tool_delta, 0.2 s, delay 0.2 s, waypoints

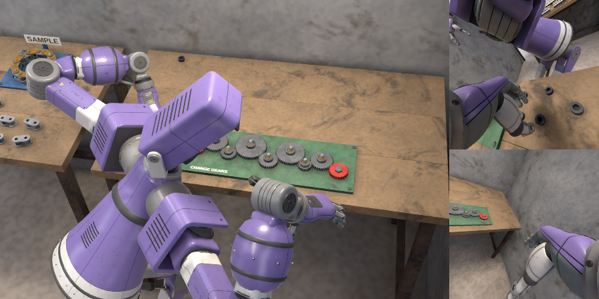R 125 1083 735, 0 100 0, 88 0 47, 96, tips 15 -12 123, 21 106 124, 4 106 125, -13 107 122. L -318 1328 1300, 1 100 0, -34 1 94, 42, tips 15 -18 124, 24 -75 125, 6 -76 125, -10 -40 66. Base. Camera 1390, -5 74 67, 100 6 0

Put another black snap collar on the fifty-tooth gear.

R500501501500500500500 L510507521499501502501t500500500i499499501m500500500r500500500 B500500500
